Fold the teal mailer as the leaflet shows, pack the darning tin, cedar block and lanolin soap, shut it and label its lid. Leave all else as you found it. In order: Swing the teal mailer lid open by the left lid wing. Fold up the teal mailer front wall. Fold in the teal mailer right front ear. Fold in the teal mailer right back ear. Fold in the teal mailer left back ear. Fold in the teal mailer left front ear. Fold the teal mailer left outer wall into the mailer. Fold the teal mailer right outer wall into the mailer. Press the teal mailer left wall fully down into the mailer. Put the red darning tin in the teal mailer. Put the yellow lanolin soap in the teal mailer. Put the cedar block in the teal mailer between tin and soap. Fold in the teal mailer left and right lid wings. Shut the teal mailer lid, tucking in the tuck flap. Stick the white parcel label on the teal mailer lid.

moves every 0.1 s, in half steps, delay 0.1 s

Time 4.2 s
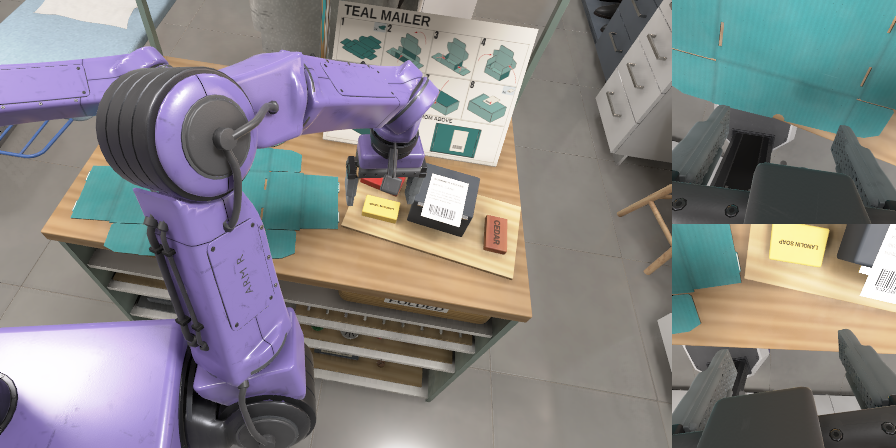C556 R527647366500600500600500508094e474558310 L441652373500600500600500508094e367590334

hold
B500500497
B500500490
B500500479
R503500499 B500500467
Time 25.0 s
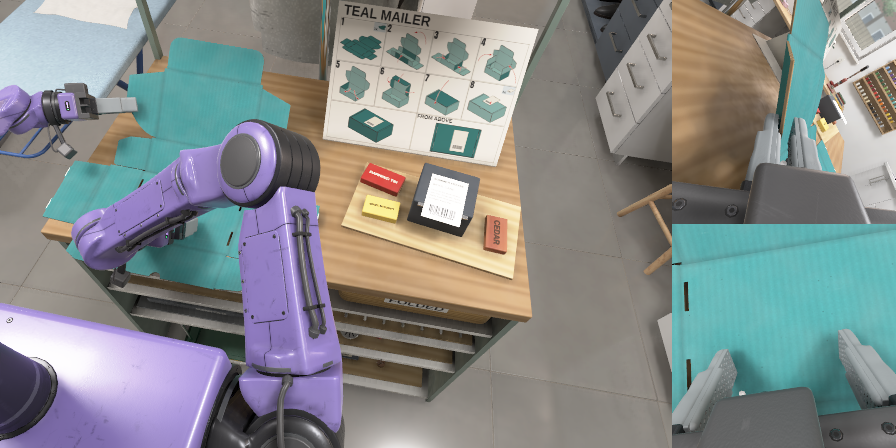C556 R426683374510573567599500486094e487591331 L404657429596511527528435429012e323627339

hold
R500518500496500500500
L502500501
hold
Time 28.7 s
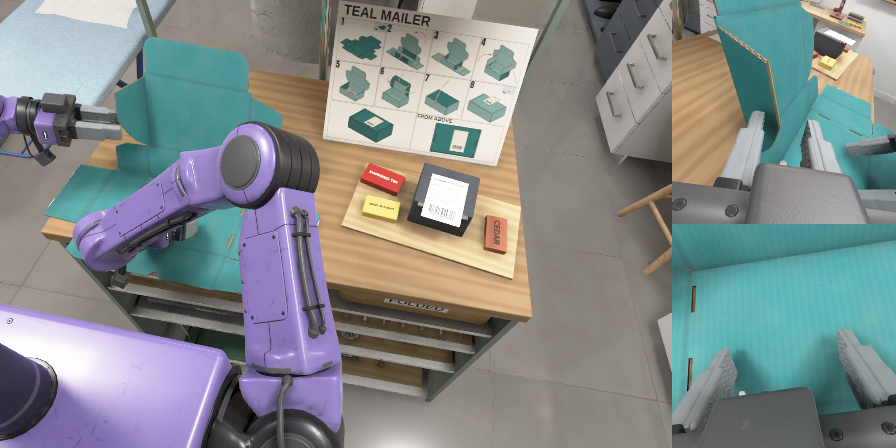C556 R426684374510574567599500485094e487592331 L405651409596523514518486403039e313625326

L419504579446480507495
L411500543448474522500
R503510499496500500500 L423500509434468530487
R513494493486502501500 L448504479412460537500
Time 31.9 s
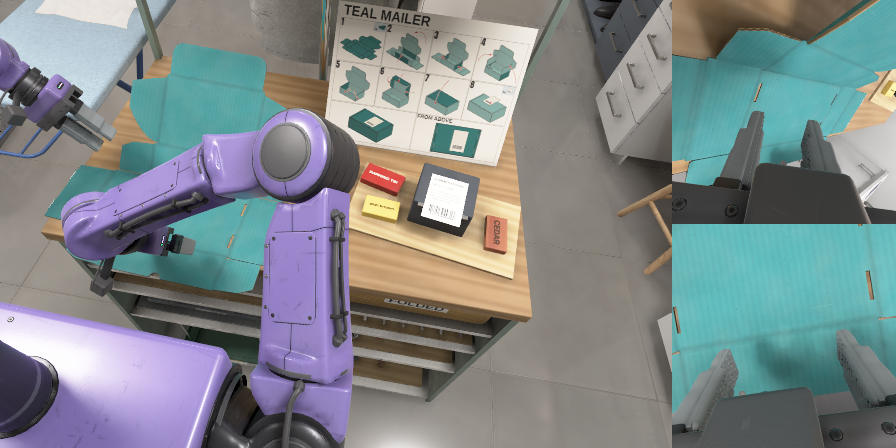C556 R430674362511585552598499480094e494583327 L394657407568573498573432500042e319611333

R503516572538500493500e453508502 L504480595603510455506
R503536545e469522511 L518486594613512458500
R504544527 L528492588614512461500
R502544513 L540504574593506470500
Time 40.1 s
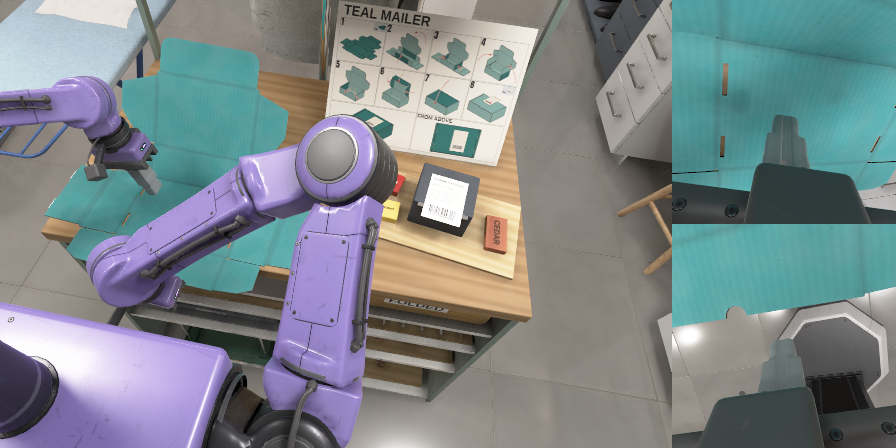C556 R433683332492596526597514480000e508586328 L418675387526596495595474481000e334607346

R502538517518502496500 L500544500
R505556525525504495500 L500558500
R505558530527504496500e440512511 L500556500
R506544531522504496500e456514510 L498548499
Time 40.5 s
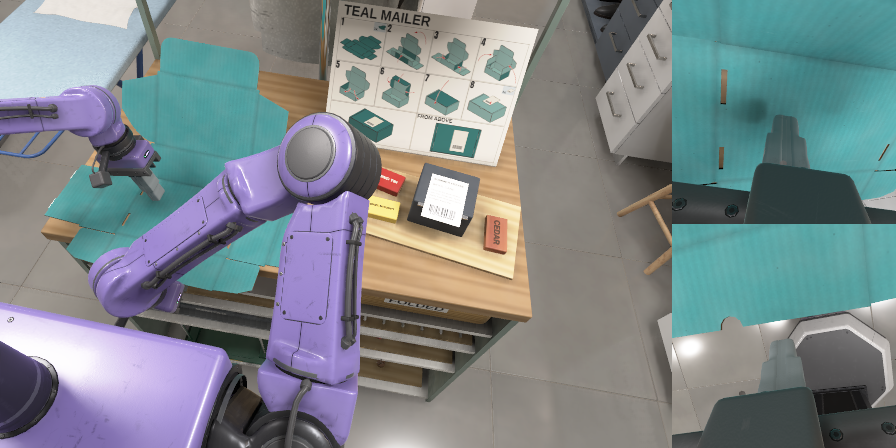C556 R433689336494593536597514480000e501586330 L418682388526596495595474481000e335610347

R506524531515502497500 L501540498
R507496529 L500526500502500501500
R506472523
R506454523
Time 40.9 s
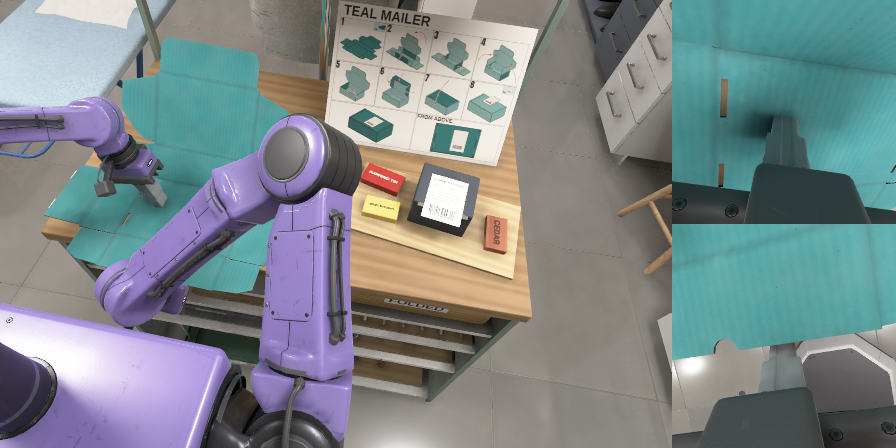C556 R434692339496591542597513480000e498588330 L418686387526596495595474481000e335611348

R504444527
R506436540e544476481
R507432554501500503500
R511434569497500510500
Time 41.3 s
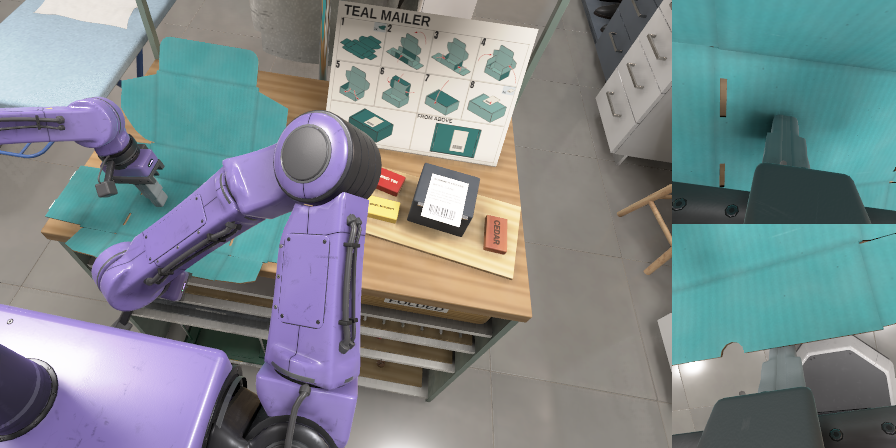C556 R435684342496591542597513480000e503584328 L418686388526597496595474481000e335611348

R514444580492498519500
R517462586481496526500e614546495
R519480587472492531500e613570501
R520500586466492525500e593582509
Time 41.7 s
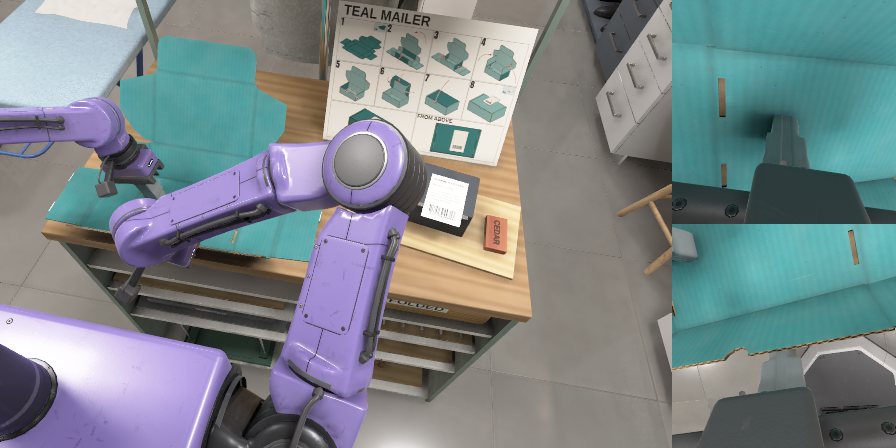C556 R437675355485593535595522480000e520587326 L418686388526597497595474481000e335611348

R520514577466490518500
R513516557
R506510531
R498496492503500499500
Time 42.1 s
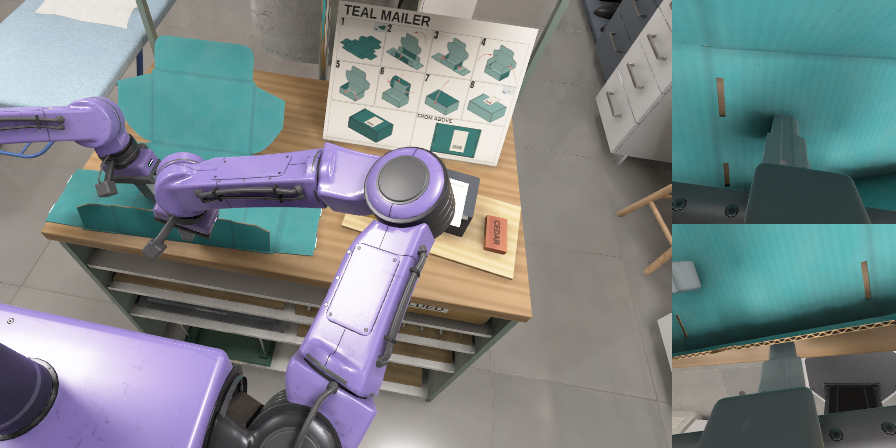C556 R440677363477595521594527481000e527596327 L418686388526597496595474481000e335611348

R494486456513504493500
R497488426512504477500e455434487 L493512496
R507496411509504462500e429426489 L488512498
R528508413500502457500 L482512500
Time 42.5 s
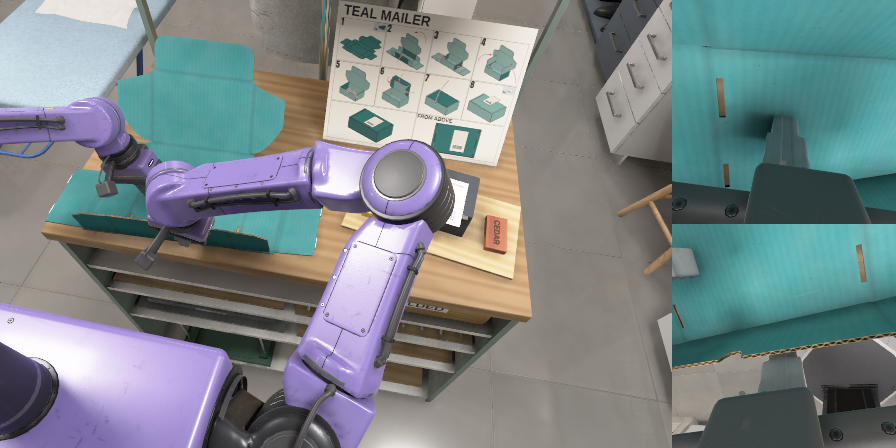C556 R439675357482595525595523481000e525592326 L418686388526597496595474481000e335611348

R550514423496500466500 L478512502
R578516444492500485500e541486474 L476512503
R598516462492500502500e604512458 L478512504
R612514474493500517500e648538439
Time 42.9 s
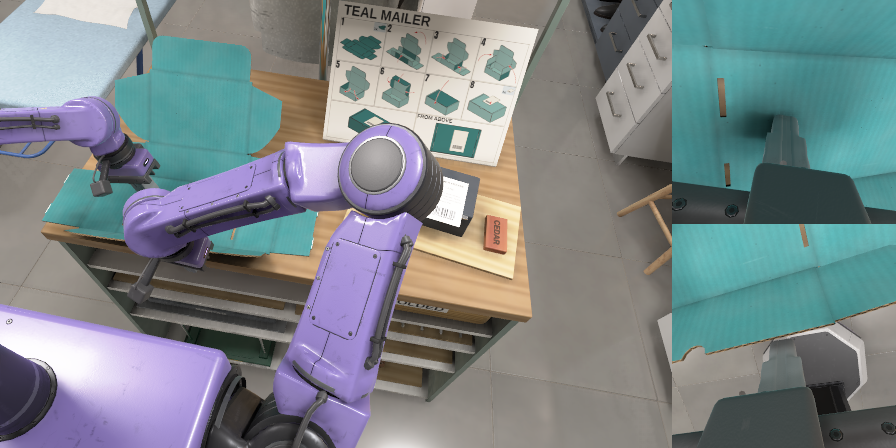C556 R447677346498597524598507480000e520584324 L416686388527596496594473481000e334611347

R609514479492498523500
R579510483
R544506490496500512500 L492512502
hold
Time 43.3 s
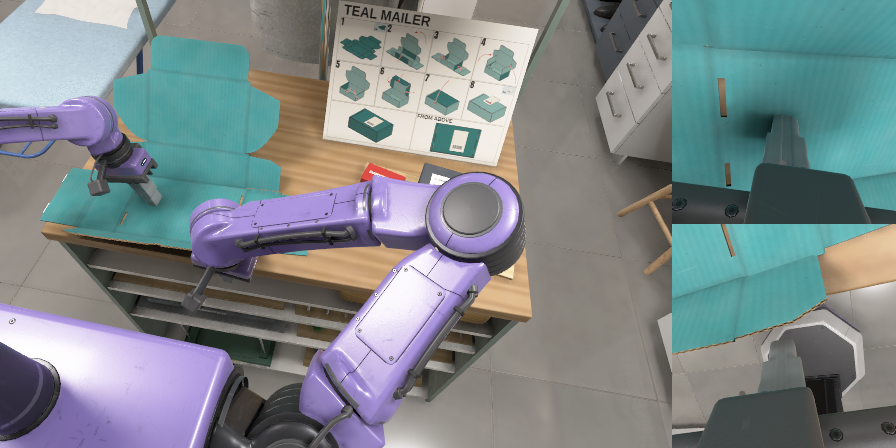C556 R462679342488597521597516480000e542590314 L415686388526596496594474481000e333611346

hold
hold
hold
hold
hold
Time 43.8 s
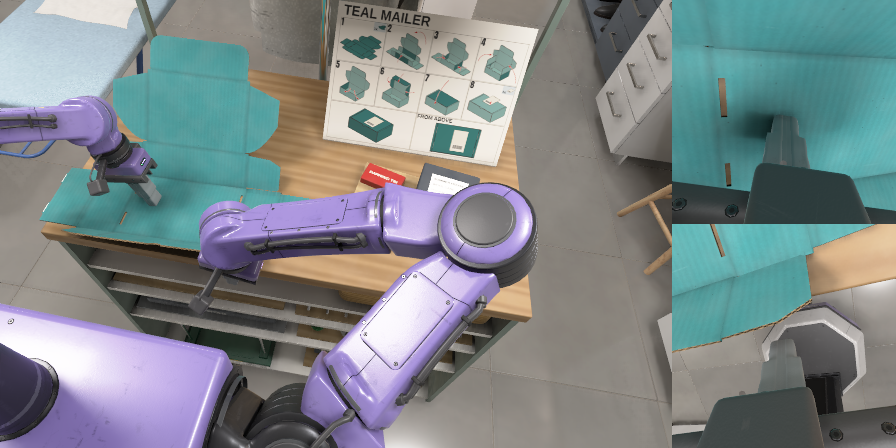C556 R463679342487597520596517480000e545591312 L415686388526596495594474481000e333611346

R497502505
hold
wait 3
R464502512512496495500 L495516502
R428502520524494493500e413472556 L495518502
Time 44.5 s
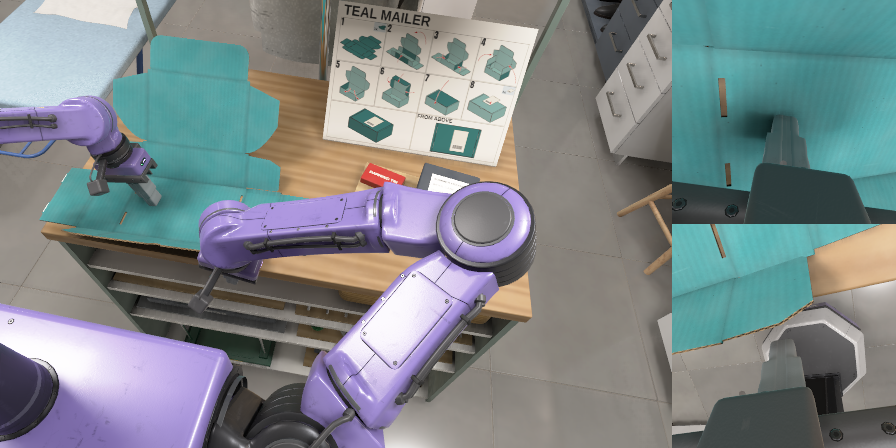C556 R463679342487597520596517480000e544591312 L415686388526596495594474481000e333611346

R396502528533492488500e372464574 L495522502
R384502531535492489500e356468570 L495524502
R390498532530494491500e366476555
R403494537523494494500e388486540
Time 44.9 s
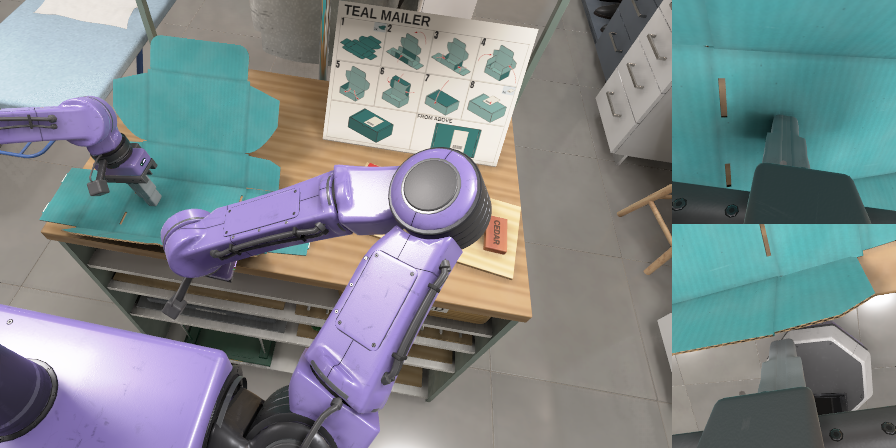C556 R449679346491593535598514486000e524586323 L415686388526596496594473480000e333611346

R425486544
R448482551505498503500
R472478560492498514500
R490478570484496526500
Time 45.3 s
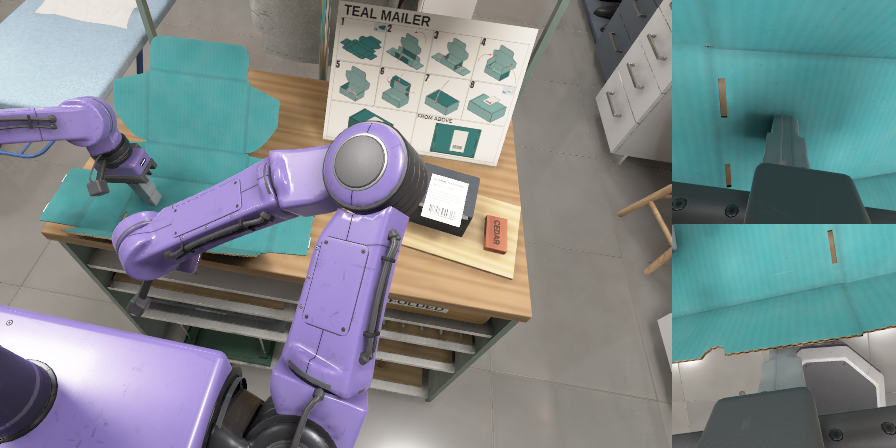C556 R439677351493591542598513488000e515585326 L415686388526596496594473480000e333611346

R502486576473494529500e585564502
R509498580468492526500e573574507
R510512575466492518500e547574514
R509520568469492511500
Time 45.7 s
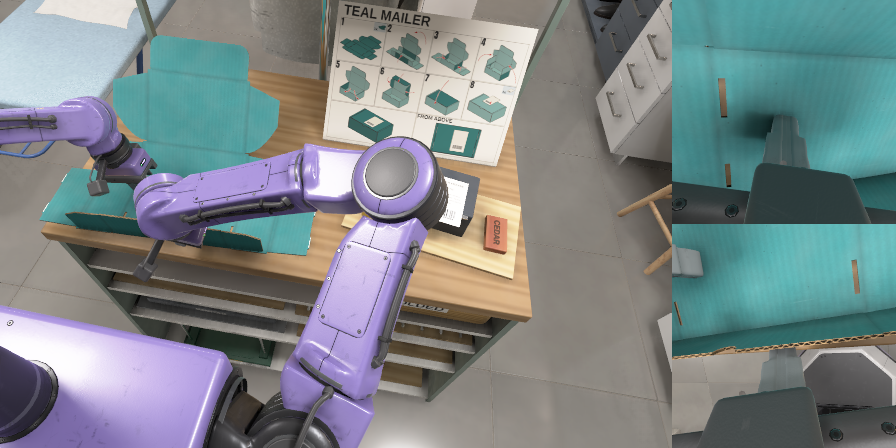C556 R438675362479593529596525489000e526595327 L415686388526596496594473480000e333611346

R505520550478494507500
R504514527489496503500
R498500490504500497500
R499488454514504491500
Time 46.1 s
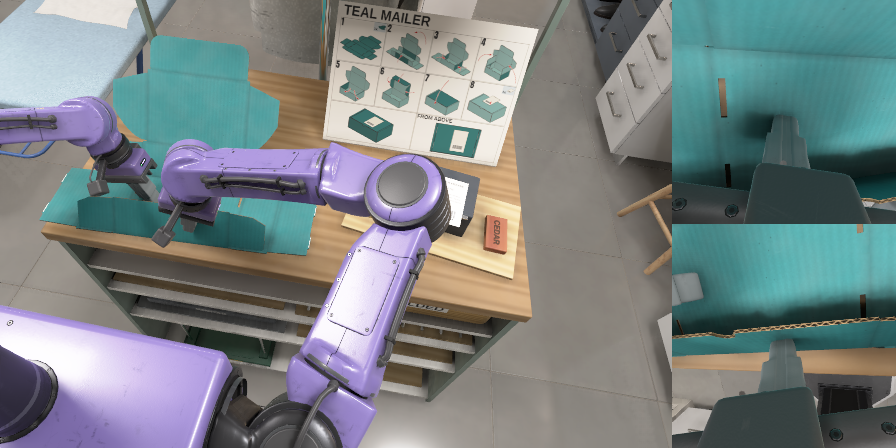C556 R439677368474595518595528489000e527600329 L415686388526596496594473480000e333611346

R511490424515504476500e476430481
R528496410511504463500e462426482
R553508413502502458500
R575514427497500464500
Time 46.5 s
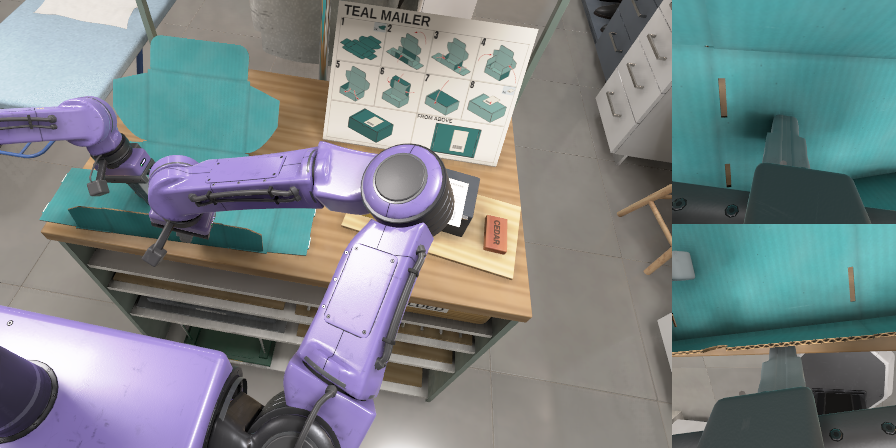C556 R441675357485596525598518489000e523590326 L415686388526596496594473480000e333611346

R595518449493500483500e554486463
R610518468493498501500e607518448
R617518481492498516500e643544427
R613516488491498520500e648558414
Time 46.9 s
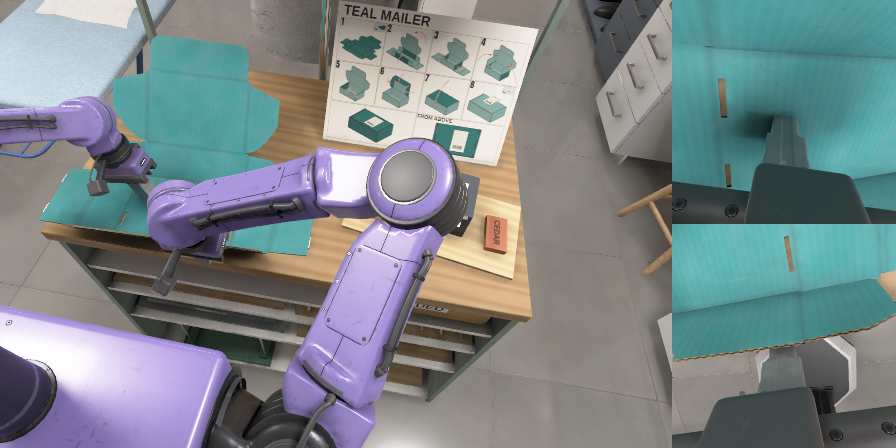C556 R455677349494597523599509489000e535590319 L415686388527596496594473481000e333611346

R583512492493500517500
hold
hold
hold
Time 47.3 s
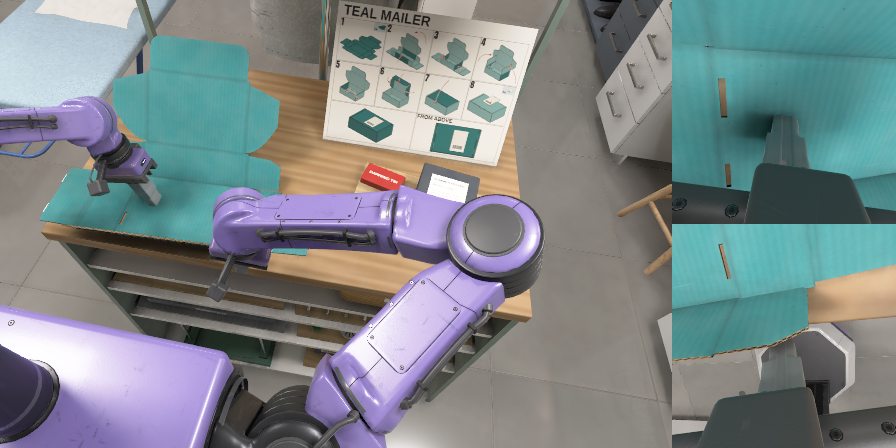C556 R467679347485597520598517489000e548595310 L415686388526596496594474481000e333611346

hold
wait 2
R500502504
R501502507
hold
